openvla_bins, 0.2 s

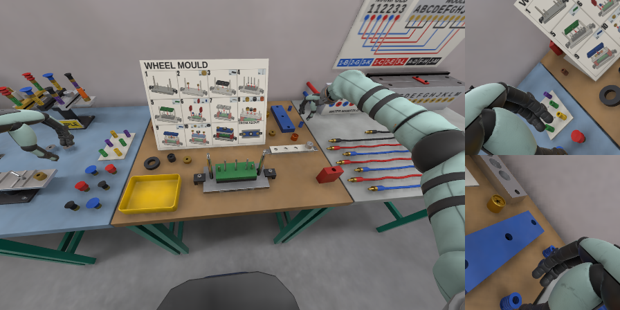R 311 -172 663, -2 64 76, -27 -74 62, 30, tips 12 18 104, 20 61 106, 5 61 105. L -368 -14 329, -2 64 76, 10 76 -64, 30, tips 13 -18 105, 20 -60 105, 6 -61 106. Base. Head -6 39. Camera 1304, 2 -64 -76

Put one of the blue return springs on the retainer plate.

128 141 142 128 128 128 96 128 128 128 128 128 128 128 128 128 128 128 128 128 128 128 94 128 128 128 128 128 128 128 128 128 128 128 128 128 128
